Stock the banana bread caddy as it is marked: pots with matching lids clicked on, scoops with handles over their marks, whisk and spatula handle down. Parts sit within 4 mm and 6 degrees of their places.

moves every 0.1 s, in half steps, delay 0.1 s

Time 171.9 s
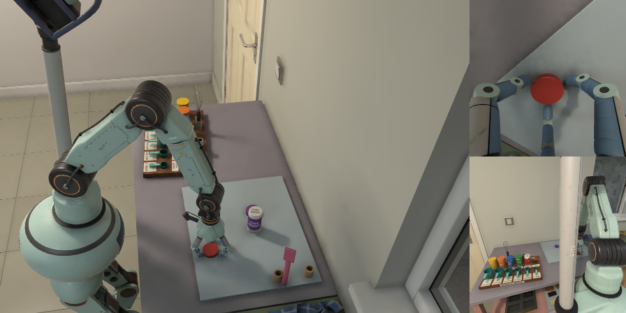C542 R493821497500600500583500555063t500461647i534520647m466520647e452681506

Rt500508498i489494497m511494497
Rt500518493i476486489m524486489
Rt500529487i465480479m535480479
Rt500529486i464480478m535480478
hold
hold
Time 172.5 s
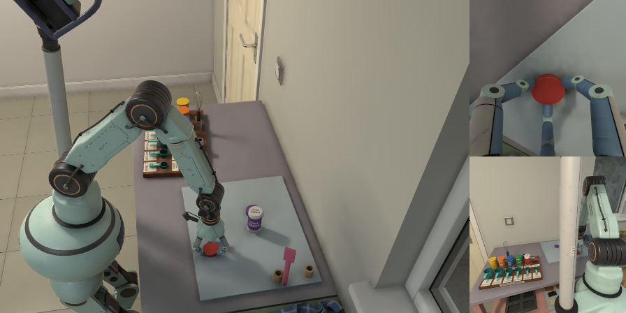C542 R493821497500600500583500555047t500469646i528516646m473515646e452681506

R498476507500498500500t500527488i465479479
R494452518500494500500
R488442544500486500500
R480444572501478502500
R478452592501474502500
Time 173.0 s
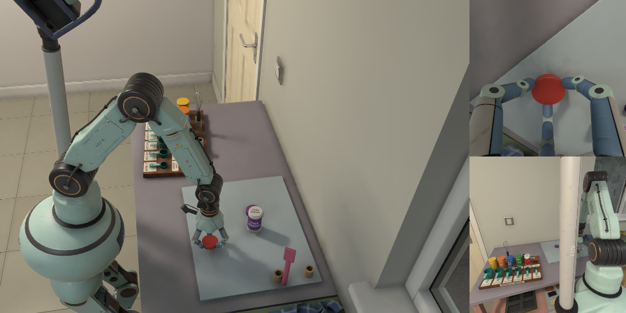C542 R491813501500600500580500560047t500470645i528517646m473515646e446676509

R476464599500474500500
R475472600500472500500
R473476601501472502500
R475478603501470502500
R475478603501470502500i465478478m535482479
